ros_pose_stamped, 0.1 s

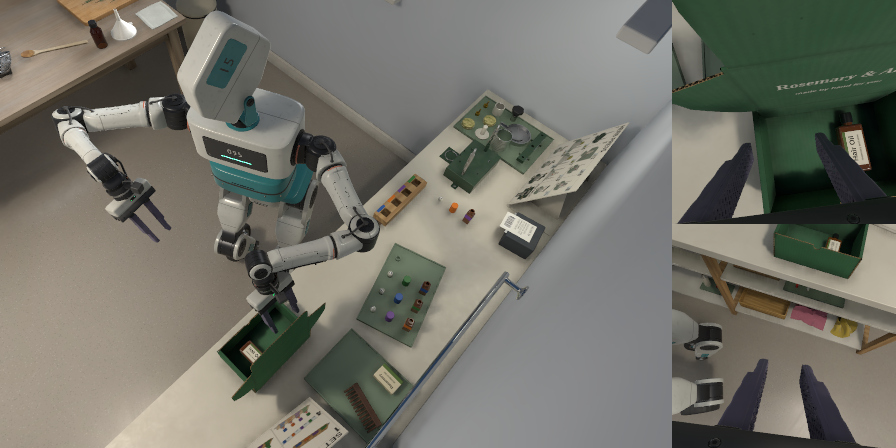R 411 -143 221, 12 45 -88, 97 -26 0, 39. L 520 293 144, 16 31 -94, 90 -43 1, 76. Base. Camera 909 484 1487, -48 -9 -87, -30 95 7
right_pose: {position: {x: 0.4114, y: -0.1431, z: 0.2215}, orientation: {x: -0.769, y: -0.591, z: -0.193, w: 0.147}}
right_gripper: {position: 0.0395}
left_pose: {position: {x: 0.5199, y: 0.2932, z: 0.1444}, orientation: {x: -0.831, y: -0.526, z: -0.152, w: 0.090}}
left_gripper: {position: 0.0765}
base: {forward: 0.0000, left: 0.0000, turn_left: 0.000}

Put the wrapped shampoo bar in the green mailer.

right_pose: {position: {x: 0.4115, y: -0.1430, z: 0.2219}, orientation: {x: -0.769, y: -0.591, z: -0.192, w: 0.146}}
left_pose: {position: {x: 0.4740, y: 0.3223, z: 0.1491}, orientation: {x: -0.831, y: -0.528, z: -0.146, w: 0.095}}
base: {forward: -0.0001, left: 0.0000, turn_left: 0.000}
